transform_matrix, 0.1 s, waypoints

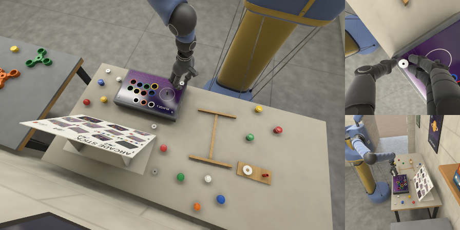R 513 -334 81, 0 0 -100, 86 -52 0, 27, tips 0 -25 176, 15 24 178, -15 24 178. Base. Camera 971 -183 765, -36 -17 -92, -40 92 -1
matrix: 0.516 0.857 -0.001 0.513 0.857 -0.516 -0.005 -0.334 -0.005 0.002 -1.000 0.081; gripper: 0.027; thumb: 0.000 -0.025 0.176; index: 0.015 0.024 0.178; middle: -0.015 0.024 0.178
base: 0.000 0.000 0.000

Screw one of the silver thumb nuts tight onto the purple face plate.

matrix: 0.520 0.854 -0.004 0.513 0.854 -0.520 -0.005 -0.334 -0.006 -0.001 -1.000 0.080; gripper: 0.020; thumb: 0.000 -0.020 0.176; index: 0.015 0.019 0.178; middle: -0.015 0.019 0.178
